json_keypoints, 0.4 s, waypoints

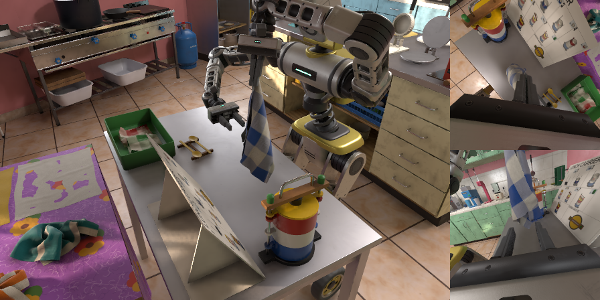R 348 -72 166, 9 99 -7, 100 -9 0, 42. L 385 81 389, 31 17 -94, 59 -81 4, 2. Base. Camera 920 800 757, -43 -71 -56, -84 53 -4
{"right": {"points": [337.6, -191.3, 174.5, 317.6, -69.3, 166.4, 379.2, -74.8, 166.2]}, "left": {"points": [347.9, 60.7, 500.9, 391.1, 72.6, 389.1, 378.3, 90.2, 388.2]}, "base": [0.0, 0.0, 0.000]}

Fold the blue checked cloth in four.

{"right": {"points": [337.2, -190.9, 174.7, 317.1, -68.9, 166.6, 378.7, -74.4, 166.4]}, "left": {"points": [332.8, 65.7, 493.0, 389.6, 72.1, 387.1, 382.6, 90.8, 386.3]}}
